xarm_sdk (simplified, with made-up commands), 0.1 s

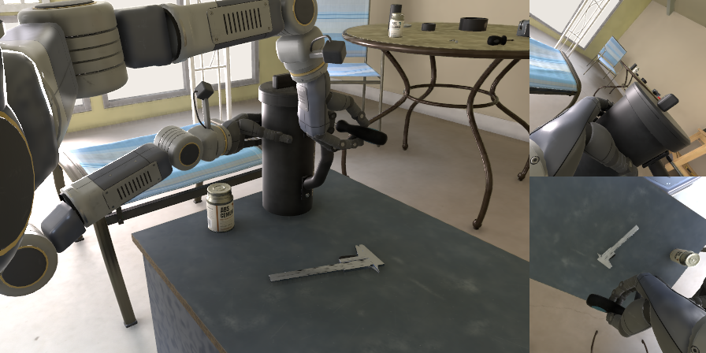R 683 -37 227, 84 -28 -46, -43 16 -89, 16, tips 19 30 124, 27 60 125, 10 61 126, -10 43 56, -22 42 51. L 696 160 179, 82 -56 -14, -56 -83 1, 96, tips 15 13 123, 21 -108 123, 4 -107 125, -13 -107 122, -28 -98 106. Camera 95 -446 467, 61 67 -42, 74 -68 0
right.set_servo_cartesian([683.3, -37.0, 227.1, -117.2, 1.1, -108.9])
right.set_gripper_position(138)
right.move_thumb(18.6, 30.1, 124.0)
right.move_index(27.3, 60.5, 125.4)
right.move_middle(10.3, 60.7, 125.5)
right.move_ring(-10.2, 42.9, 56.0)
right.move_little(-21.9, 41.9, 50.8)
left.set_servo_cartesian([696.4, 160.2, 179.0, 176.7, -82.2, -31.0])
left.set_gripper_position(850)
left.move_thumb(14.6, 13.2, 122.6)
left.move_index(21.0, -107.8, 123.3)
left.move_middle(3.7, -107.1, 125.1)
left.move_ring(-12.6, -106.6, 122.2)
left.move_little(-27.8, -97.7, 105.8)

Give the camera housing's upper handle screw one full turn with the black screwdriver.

right.set_servo_cartesian([684.6, -33.5, 227.5, -126.2, -0.7, -108.5])
right.set_gripper_position(3)
right.move_thumb(16.6, 68.9, 105.0)
right.move_index(20.2, 40.9, 116.9)
right.move_middle(5.0, 41.7, 115.5)
right.move_ring(-10.6, 42.4, 55.8)
right.move_little(-21.4, 41.4, 51.1)
left.set_servo_cartesian([696.9, 155.6, 179.1, 175.8, -82.2, -30.6])
left.set_gripper_position(805)
left.move_thumb(14.5, -22.9, 127.6)
left.move_index(21.0, -88.3, 128.3)
left.move_middle(3.8, -91.5, 126.2)
left.move_ring(-12.5, -99.0, 124.0)
left.move_little(-28.0, -99.1, 105.6)
